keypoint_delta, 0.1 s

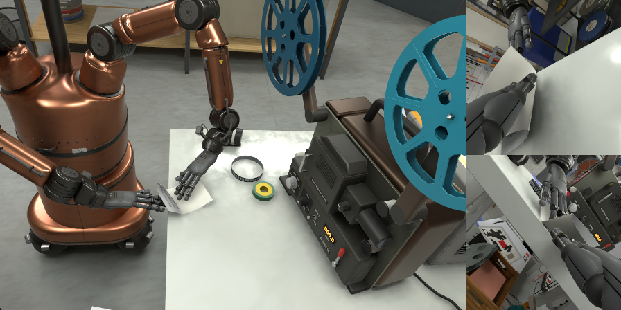R -176 851 640, 33 94 4, 93 -33 14, 25, tips 47 87 62, 22 121 81, 4 128 86, -15 122 82. L -15 837 748, 5 99 -15, 58 9 81, 25, tips 47 -87 63, 23 -121 81, 5 -129 85, -15 -121 82. Camera 1579, 7 68 73, 99 -11 0

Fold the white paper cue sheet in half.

R500501500496501499505498500t500500500i500500500m500501499r500500499 L498504498495498494512502519t501500500i500501500m504510510r500500500
